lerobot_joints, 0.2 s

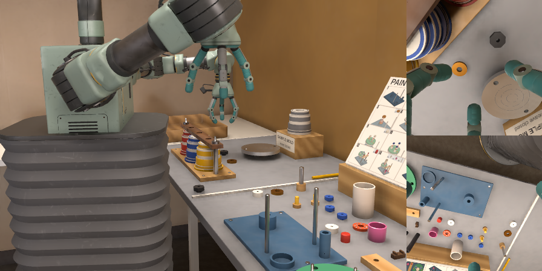R joints 117 42 -78 122 -102 129 131, 342 -170 370, 0 0 -100, 0 100 0, 142, tips 0 -82 147, 71 41 147, -71 41 147. L joints 78 82 -74 87 -130 116 56, 401 583 165, 0 -1 -100, -1 100 -1, 64, tips 0 47 147, 32 -18 147, -31 -18 147. Torso joints 387. Base. Camera 274 -1147 473, 3 98 -21, 100 -3 -2
{"right_j1.pos": 117.0, "right_j2.pos": 41.6, "right_j3.pos": -78.3, "right_j4.pos": 122.4, "right_j5.pos": -102.5, "right_j6.pos": 128.7, "right_j7.pos": 130.6, "right_grip.pos": 100, "right_thumb_x.pos": 0.0, "right_thumb_y.pos": -81.8, "right_thumb_z.pos": 146.7, "right_index_x.pos": 70.7, "right_index_y.pos": 40.8, "right_index_z.pos": 146.7, "right_middle_x.pos": -70.7, "right_middle_y.pos": 40.8, "right_middle_z.pos": 146.7, "left_j1.pos": 78.2, "left_j2.pos": 82.0, "left_j3.pos": -73.7, "left_j4.pos": 86.7, "left_j5.pos": -130.0, "left_j6.pos": 115.7, "left_j7.pos": 56.2, "left_grip.pos": 45, "left_thumb_x.pos": 0.0, "left_thumb_y.pos": 46.9, "left_thumb_z.pos": 146.8, "left_index_x.pos": 32.2, "left_index_y.pos": -18.3, "left_index_z.pos": 146.8, "left_middle_x.pos": -30.9, "left_middle_y.pos": -17.9, "left_middle_z.pos": 146.6, "t1.pos": 387.2, "forward.pos": 0.0, "left.pos": 0.0, "turn_left.pos": 0.0}

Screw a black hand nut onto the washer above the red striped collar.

{"right_j1.pos": 117.0, "right_j2.pos": 41.7, "right_j3.pos": -78.3, "right_j4.pos": 122.4, "right_j5.pos": -102.5, "right_j6.pos": 128.7, "right_j7.pos": 130.6, "right_grip.pos": 100, "right_thumb_x.pos": 0.0, "right_thumb_y.pos": -81.8, "right_thumb_z.pos": 146.7, "right_index_x.pos": 70.7, "right_index_y.pos": 40.8, "right_index_z.pos": 146.8, "right_middle_x.pos": -70.7, "right_middle_y.pos": 40.8, "right_middle_z.pos": 146.8, "left_j1.pos": 71.8, "left_j2.pos": 79.7, "left_j3.pos": -73.8, "left_j4.pos": 75.0, "left_j5.pos": -126.2, "left_j6.pos": 105.5, "left_j7.pos": 60.4, "left_grip.pos": 37, "left_thumb_x.pos": 0.0, "left_thumb_y.pos": 34.9, "left_thumb_z.pos": 146.8, "left_index_x.pos": 28.2, "left_index_y.pos": -16.3, "left_index_z.pos": 146.8, "left_middle_x.pos": -27.9, "left_middle_y.pos": -15.9, "left_middle_z.pos": 146.6, "t1.pos": 387.2, "forward.pos": 0.0, "left.pos": -0.1, "turn_left.pos": 0.0}
